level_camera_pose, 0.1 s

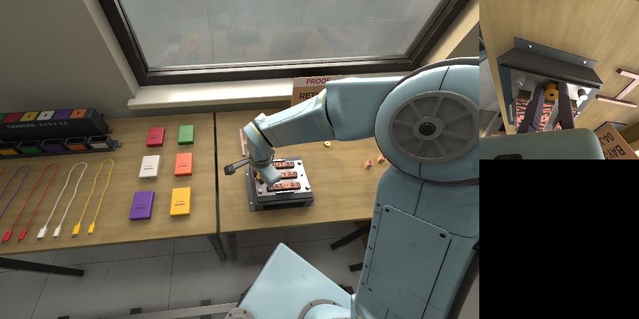R 56 544 318, -1 100 1, -57 -1 82, 22. Base. Camera 628, 0 82 57, 100 0 0
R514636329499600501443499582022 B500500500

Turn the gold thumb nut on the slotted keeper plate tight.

R515636330500600501490499599015
